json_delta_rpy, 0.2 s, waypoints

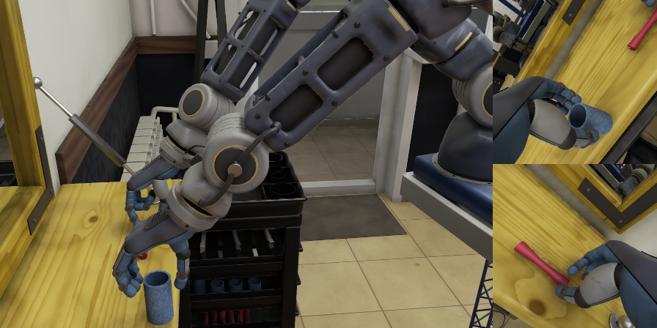R 805 -228 22, 5 18 -98, 96 -27 0, 10, tips 13 24 104, 13 56 105, 5 37 62, -9 34 55. L 821 -17 59, 0 1 -100, -93 37 1, 42, tips 12 -13 105, 18 -67 105, 4 -67 105, -10 -68 102. Camera 876 499 457, -29 -86 -42, -95 32 0

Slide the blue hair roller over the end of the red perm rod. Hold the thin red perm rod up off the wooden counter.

{"right": {"position": {"x": 0.1, "y": 0.1, "z": -7.1}, "grip": 0.07, "thumb": {"thumb_x": -0.1, "thumb_y": 2.5, "thumb_z": -0.8}, "index": {"index_x": 0.2, "index_y": -2.8, "index_z": 0.3}, "middle": {"middle_x": 0.0, "middle_y": 0.4, "middle_z": 0.3}, "ring": {"ring_x": 0.3, "ring_y": 0.0, "ring_z": 1.0}}, "left": {"position": {"x": 0.1, "y": 0.1, "z": -9.1}, "grip": 0.40, "thumb": {"thumb_x": 0.0, "thumb_y": -4.0, "thumb_z": 0.0}, "index": {"index_x": 0.0, "index_y": 5.8, "index_z": -0.3}, "middle": {"middle_x": 0.0, "middle_y": 4.9, "middle_z": -0.2}, "ring": {"ring_x": 0.0, "ring_y": 5.0, "ring_z": 0.0}}}
